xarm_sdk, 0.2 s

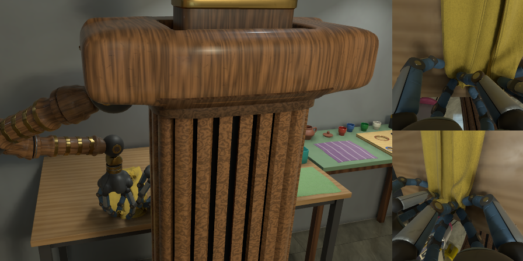R 415 120 44, 0 50 -87, -71 -61 -35, 1, tips 0 -12 180, 30 0 179, 0 8 177, -30 0 179. L 415 229 21, 0 0 -100, 70 -71 0, 3, tips 0 9 178, 55 0 179, 0 -13 179, -55 0 179. Base. Camera -889 321 872, 89 -28 -37, -29 -96 3
right.set_servo_cartesian([415.3, 120.3, 43.6, -157.9, 20.7, -41.0])
right.set_gripper_position(5)
right.move_thumb(0.0, -12.4, 179.9)
right.move_index(29.9, 0.0, 179.0)
right.move_middle(0.0, 8.3, 177.0)
right.move_ring(-30.3, 0.1, 179.2)
left.set_servo_cartesian([415.0, 228.5, 20.9, -180.0, 0.3, 44.8])
left.set_gripper_position(11)
left.move_thumb(0.0, 9.1, 178.2)
left.move_index(55.0, -0.1, 179.1)
left.move_middle(0.2, -13.0, 178.5)
left.move_ring(-54.5, 0.0, 179.0)
base.move(0.0, 0.0, 0.0)

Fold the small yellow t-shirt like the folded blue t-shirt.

right.set_servo_cartesian([415.3, 120.4, 43.5, -157.9, 20.6, -41.0])
right.set_gripper_position(0)
right.move_thumb(0.0, -9.9, 179.4)
right.move_index(29.5, 0.0, 178.8)
right.move_middle(0.0, 2.6, 174.2)
right.move_ring(-30.0, 0.2, 179.2)
left.set_servo_cartesian([414.8, 228.6, 20.3, -180.0, 0.3, 44.8])
left.set_gripper_position(0)
left.move_thumb(0.0, 7.9, 177.6)
left.move_index(55.0, -0.1, 179.4)
left.move_middle(0.2, -3.0, 173.5)
left.move_ring(-55.1, 0.0, 179.5)
base.move(0.0, 0.1, 0.0)
